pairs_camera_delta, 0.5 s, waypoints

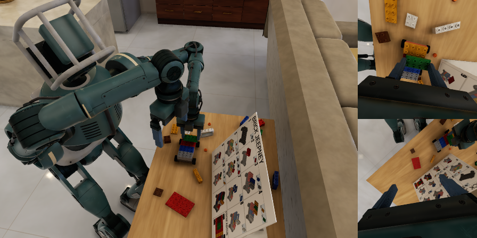R -19 29 722, 3 71 70, 56 -59 58, 110. L 52 75 1110, 4 71 70, 98 12 -18, 57. Base. Camera 929, -3 -71 -70

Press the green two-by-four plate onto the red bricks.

R: position x=+0 y=+0 z=+0 | L: position x=-13 y=+11 z=+1 rotation rx=-0.2 ry=+0.0 rz=+0.5 grip=-10 | base forward=+0 left=+0 turn_left=+0.0
